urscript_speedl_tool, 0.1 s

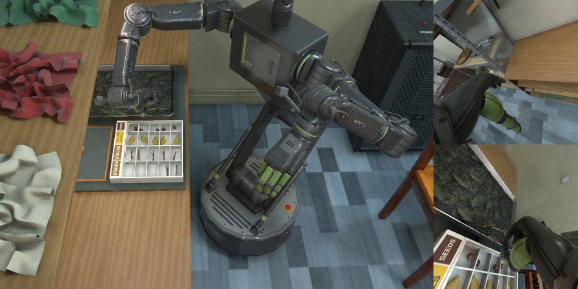R -207 1152 1116, 32 95 3, 13 -8 99, 0, tips 17 37 106, 19 53 108, 6 44 66, -10 41 60, -21 40 54. L 182 846 616, 0 100 0, 72 0 69, 96, tips 15 12 123, 21 -106 124, 4 -106 125, -13 -107 122, -28 -104 102. Base. Camera 1231, 4 77 64, 100 -5 0

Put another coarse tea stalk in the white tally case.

speedl(in_tool([0.027, -0.117, -0.021, -0.41, -0.06, -1.08]), a=5) # right
rq_move(255) # right
set_thumb([0.000, 0.000, 0.000]) # right
set_index([0.000, 0.000, 0.000]) # right
set_middle([0.000, 0.000, 0.000]) # right
set_ring([0.000, 0.000, 0.000]) # right
set_little([0.000, 0.000, 0.000]) # right
speedl(in_tool([-0.005, -0.002, 0.002, 0.00, 0.00, 0.00]), a=5) # left
rq_move(0) # left
set_thumb([0.000, 0.000, 0.000]) # left
set_index([0.000, 0.000, 0.000]) # left
set_middle([0.000, 0.000, 0.000]) # left
set_ring([0.000, 0.000, 0.000]) # left
set_little([0.000, 0.000, 0.000]) # left
set_base([0.000, 0.000, 0.00])
